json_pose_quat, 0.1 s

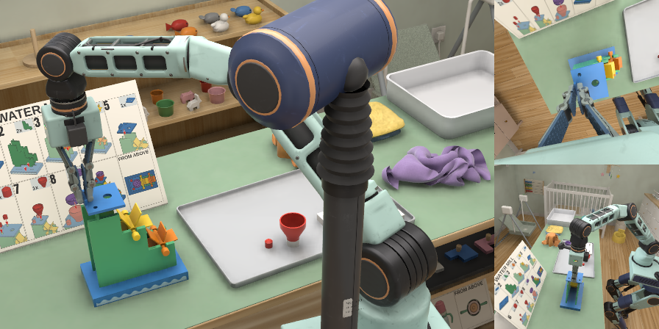R 445 442 238, 0 1 -100, 10 -99 -1, 5. Base. Camera -823 464 1070, 81 -22 -54, -29 -96 -3
{"arm": {"position": [0.445, 0.442, 0.238], "rotation": [0.007, -0.999, -0.052, 0.000], "gripper": 0.005}, "base": [0.000, 0.000, 0.000]}

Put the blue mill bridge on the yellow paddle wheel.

{"arm": {"position": [0.445, 0.441, 0.233], "rotation": [0.007, -0.998, -0.056, 0.004], "gripper": 0.000}}
